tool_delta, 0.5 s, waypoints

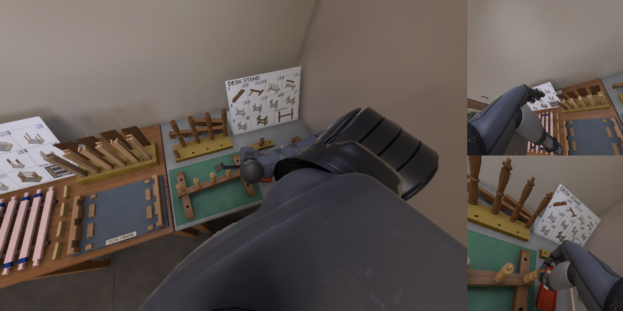R 44 657 320, 0 100 8, 5 -8 100, 0, tips 15 37 124, 16 57 126, 7 45 62, -10 42 56, -22 42 51. L -499 185 181, 0 100 0, 65 0 -76, 96, tips 15 12 123, 21 -106 124, 4 -106 125, -13 -107 122, -28 -104 102. Base. Head -41 62. Camera 801, 0 88 48, 100 0 0

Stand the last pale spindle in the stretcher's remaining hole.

R499502518504499500501t501508497i501492497m500500500r500500500l500500500 L500500500 B500500500 E501500
